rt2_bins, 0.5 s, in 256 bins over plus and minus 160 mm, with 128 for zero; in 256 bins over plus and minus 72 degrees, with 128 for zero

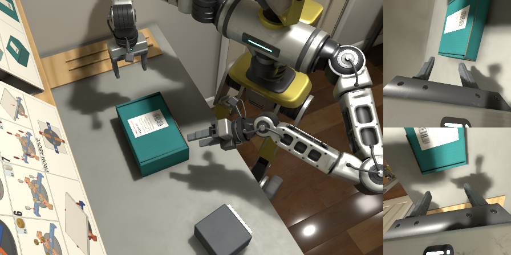R 298 -341 191, 3 -2 -100, 87 -50 3, 80. L 372 -26 156, 43 -74 -51, -49 28 -82, 59. Base. Camera 841 268 1037, -47 -31 -83, -58 82 2

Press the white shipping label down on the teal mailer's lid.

1 128 128 128 128 128 128 70 128 128 128 128 128 128 117 128 128 128
